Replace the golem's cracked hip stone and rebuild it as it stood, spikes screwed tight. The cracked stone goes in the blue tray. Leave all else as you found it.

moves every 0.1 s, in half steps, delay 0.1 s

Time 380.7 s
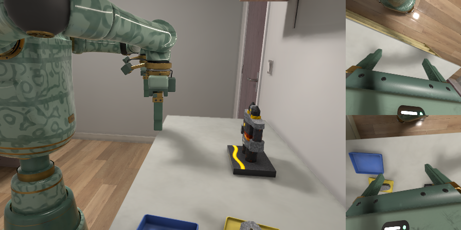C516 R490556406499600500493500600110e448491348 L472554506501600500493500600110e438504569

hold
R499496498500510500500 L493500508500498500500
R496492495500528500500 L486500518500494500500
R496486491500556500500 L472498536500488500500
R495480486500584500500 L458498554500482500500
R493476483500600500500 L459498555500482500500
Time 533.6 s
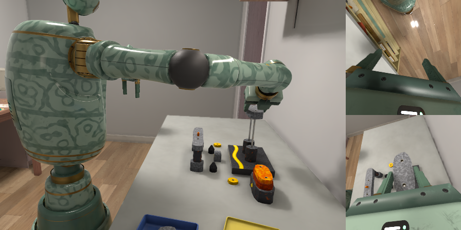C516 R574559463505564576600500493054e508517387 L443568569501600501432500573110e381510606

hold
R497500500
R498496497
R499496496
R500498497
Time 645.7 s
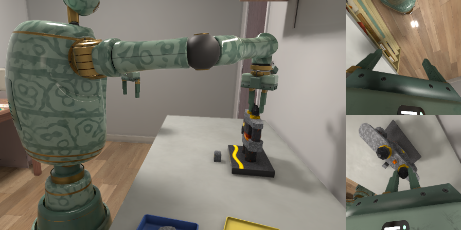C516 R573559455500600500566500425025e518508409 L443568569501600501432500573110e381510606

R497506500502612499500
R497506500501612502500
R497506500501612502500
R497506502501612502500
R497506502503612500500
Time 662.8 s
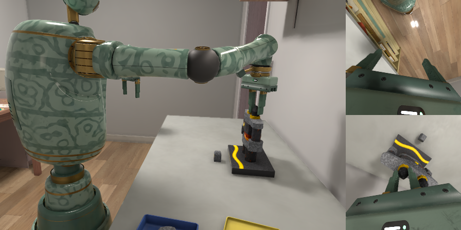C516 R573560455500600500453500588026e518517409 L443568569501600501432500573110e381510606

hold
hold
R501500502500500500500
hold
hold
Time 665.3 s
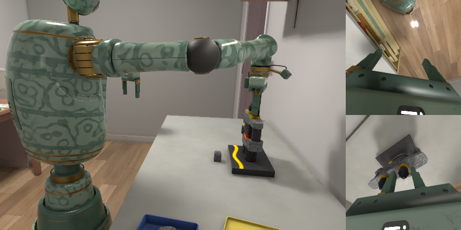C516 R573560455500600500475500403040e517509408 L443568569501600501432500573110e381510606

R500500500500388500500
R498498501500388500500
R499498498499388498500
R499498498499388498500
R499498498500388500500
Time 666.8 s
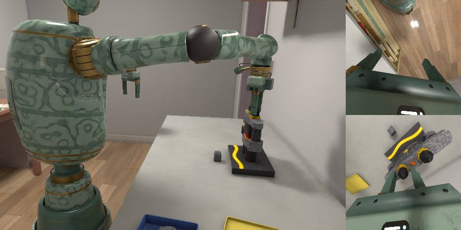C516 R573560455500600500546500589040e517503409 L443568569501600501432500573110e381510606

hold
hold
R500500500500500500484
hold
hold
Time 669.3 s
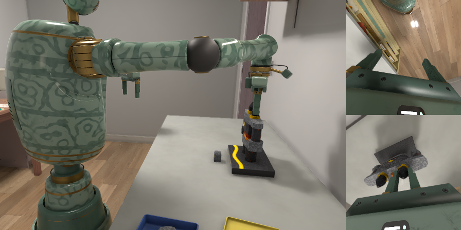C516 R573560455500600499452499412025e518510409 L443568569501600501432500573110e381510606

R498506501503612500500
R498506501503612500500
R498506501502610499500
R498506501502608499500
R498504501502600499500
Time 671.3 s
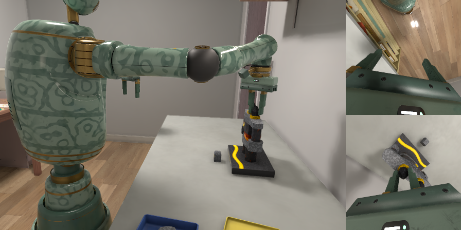C516 R573560455500600500425501566025e518515409 L443568569501600501432500573110e381510606

hold
hold
R500494500
R500466500
R498440501500494500500
R490438503500466500500
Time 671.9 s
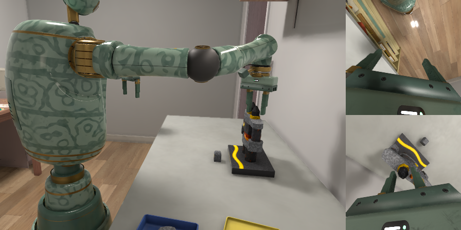C516 R573556455500600500426500567040e518512410 L443568569501600501432500573110e381510606

R482456506500436500500
R476476508500410500500
R471490511498394501500
R470500513498388501500
R468506514500386500500
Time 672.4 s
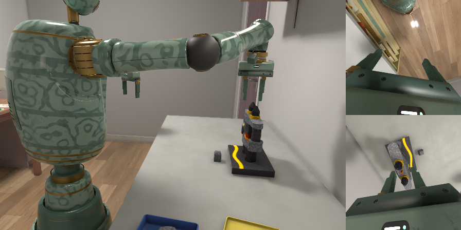C516 R567549457500600500400500502040e517507407 L443568569501600501432500573110e381510606

R470512513500384500500
R470516513500384500500
R471520514500386500500
R470522513500386500500
R470526513500384500500
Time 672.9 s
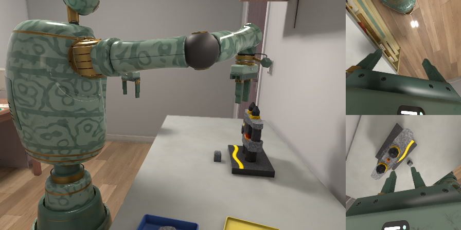C516 R560553461500600500448500415040e516507404 L443568569501600501432500573110e381510606

R470530513500386500500
R470536513500386500500
R470540513500386500500
R470548513500386500500
R470558513500386500500
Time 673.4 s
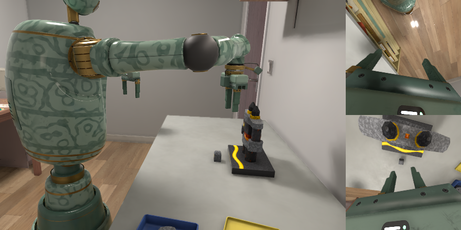C516 R552562465500600500548500412040e516509402 L443568569501600501432500573110e381510606

R470576513500388500500
R472590513500396500500
R480604510500422500500
R486604505500450500500
R494580502500476500500
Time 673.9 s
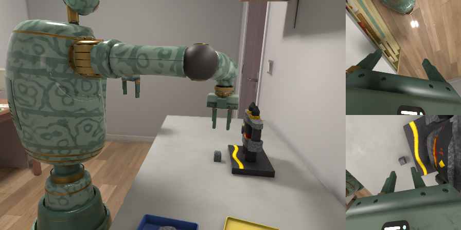C516 R545585468500600500598500480040e516517404 L443568569501600501432500573110e381510606

R496550501
R500528500502500499500
R500518500
hold
hold
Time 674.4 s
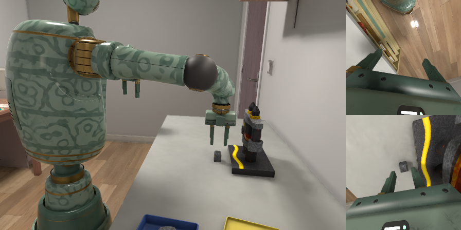C516 R545596468500600500599500486040e516521405 L443568569501600501432500573110e381510606

hold
hold
R499500498
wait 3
R499510496500496500500
R498524491500492500500
R498546491
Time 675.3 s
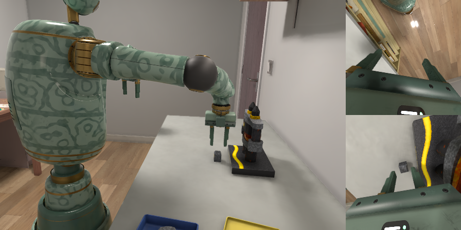C516 R545598467500600500599500488040e516522404 L443568569501600501432500573110e381510606

R499560496
R499550498
R498526501
R498508501
hold
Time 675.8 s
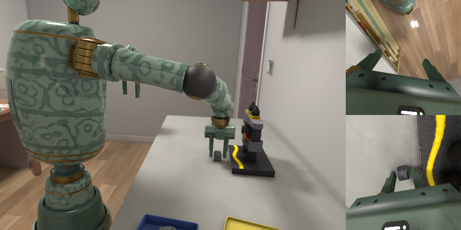C516 R544609466500600500599500490040e516527406 L443568569501600501432500573110e381510606

hold
R500498500500498500482
hold
hold
R500500500500502500494
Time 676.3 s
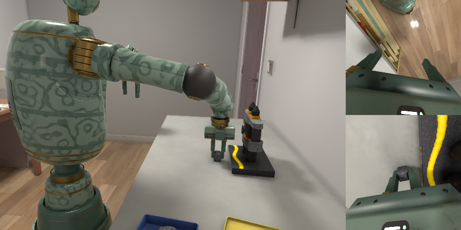C516 R544609467500600500600500490026e516527406 L443568569501600501432500573110e381510606

hold
hold
R499490498
R499476498
R499456498
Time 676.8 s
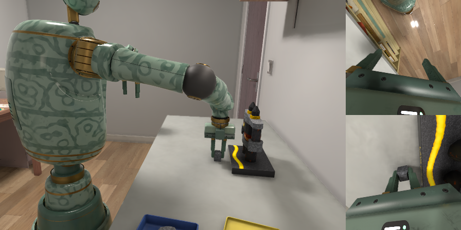C516 R545606466500600500599500490026e516526405 L443568569501600501432500573110e381510606

R499438498
R500426500
R500418500
R503408498
R508400497
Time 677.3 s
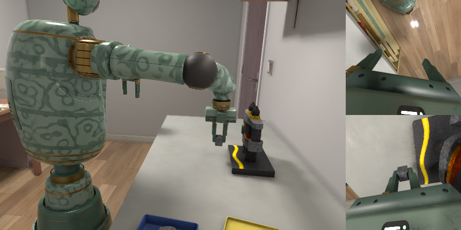C516 R545587466500600500599500490026e516517402 L443568569501600501432500573110e381510606

R516398495
R526400495
R538402494
R547406493500502500500
R554412490
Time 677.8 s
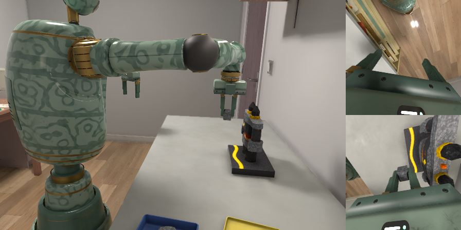C516 R552563465500600500599500490026e516508402 L443568569501600501432500573110e381510606

R563420488500504500500
R575434487
R579452486499502498500
R564486490499502498500
R542516493
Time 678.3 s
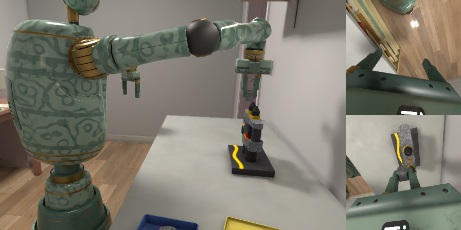C516 R571547462499600501599501487026e517499414 L443568569501600501432500573110e381510606

R521526495
R506518498
hold
hold
hold
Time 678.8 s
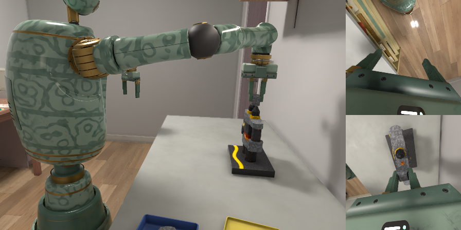C516 R574550461500600500599500486026e518501415 L443568569501600501432500573110e381510606

hold
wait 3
R500512503500502500500
R500524507
R502530509
R502526509
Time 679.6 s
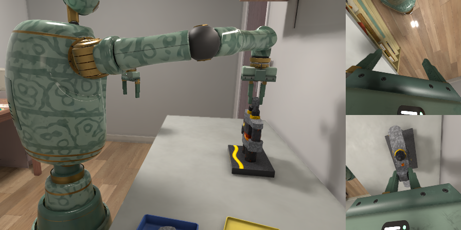C516 R574555463499600500599501486026e519503416 L443568569501600501432500573110e381510606

R499516506
R498506501
R499504498
R499506498
R500508500
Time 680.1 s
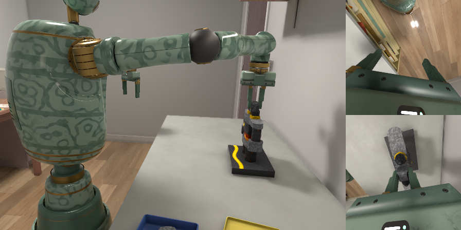C516 R574558463500600500599500486026e519504417 L443568569501600501432500573110e381510606

R500508500
hold
R499500498499500498500
hold
hold
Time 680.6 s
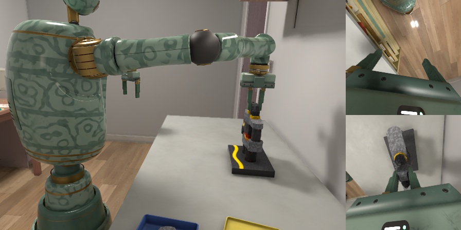C516 R574559463500600500599500486026e519505417 L443568569501600501432500573110e381510606

R500504500
R500510500
R499516498
R499514498
R499508498
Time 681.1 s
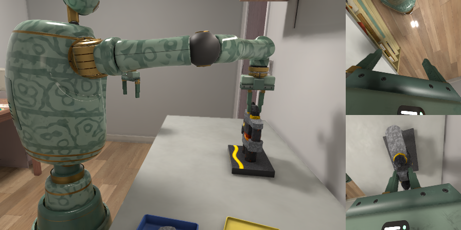C516 R574561463500600500599500485026e519506416 L443568569501600501432500573110e381510606

hold
R500506500
hold
R500506500500500500513
hold
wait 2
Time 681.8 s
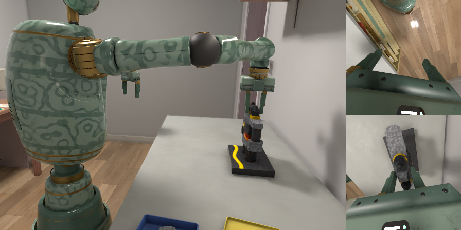C516 R574562463500600500599500485039e519507416 L443568569501600500432500573110e381510606

R497492500
R499466498
R494436499500500500515
R472422503
R448428506500500500531
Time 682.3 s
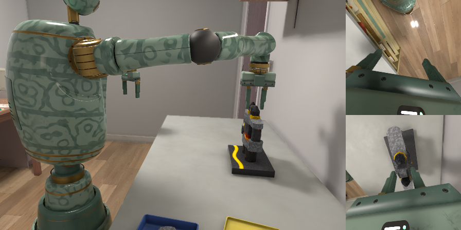C516 R573553463500600500599500485054e518501415 L443568569501600501432500573110e381510606

R423446510
R407468512500500500511
R417484509
R442492506
R468498504
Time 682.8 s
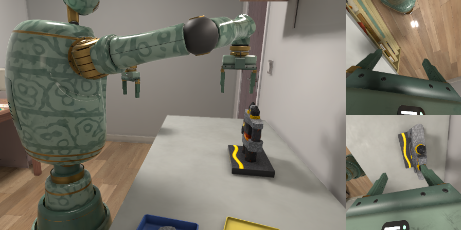C516 R554543466501600500599499486090e515498405 L443568569501600500432500573110e381510606

hold
R498500501
hold
hold
hold
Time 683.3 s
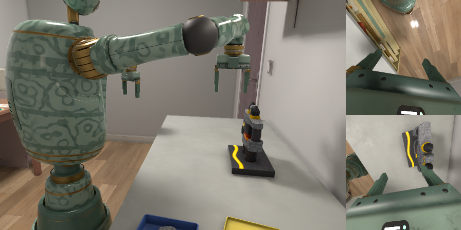C516 R552543466500600500599500485090e515498405 L443568569501600501432500573110e381510606

hold
hold
hold
hold
hold
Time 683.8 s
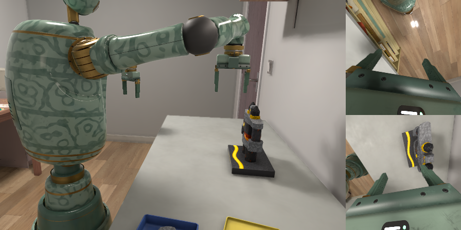C516 R552543466500600500599500485090e515498405 L443568569501600501432500573110e381510606

hold
hold
hold
hold
hold
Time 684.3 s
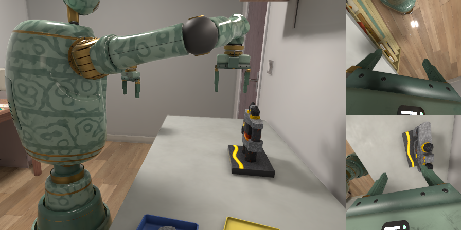C516 R552543466500600500599500485090e515498405 L443568569501600501432500573110e381510606

done
